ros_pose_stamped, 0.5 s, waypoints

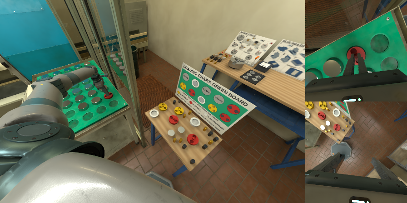R 333 -359 484, 0 0 -100, 0 -100 0, 128. L 569 702 56, 10 -10 -99, -73 -68 0, 13. Base. Head 25 50. Camera 124 33 763, 58 27 -77, 42 -91 0
right_pose: {position: {x: 0.3327, y: -0.3591, z: 0.4844}, orientation: {x: -1.000, y: 0.000, z: -0.001, w: 0.001}}
right_gripper: {position: 0.1280}
left_pose: {position: {x: 0.5689, y: 0.7024, z: 0.0556}, orientation: {x: 0.915, y: -0.397, z: 0.065, w: 0.029}}
left_gripper: {position: 0.0128}
base: {forward: 0.0000, left: 0.0000, turn_left: 0.000}
head: {pan: 0.437, tilt: 0.871}

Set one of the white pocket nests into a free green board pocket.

right_pose: {position: {x: 0.3330, y: -0.3586, z: 0.4845}, orientation: {x: -1.000, y: 0.000, z: -0.001, w: 0.002}}
left_pose: {position: {x: 0.5686, y: 0.7027, z: 0.0583}, orientation: {x: 0.915, y: -0.397, z: 0.064, w: 0.029}}
left_gripper: {position: 0.0278}
base: {forward: -0.0002, left: -0.0001, turn_left: 0.000}
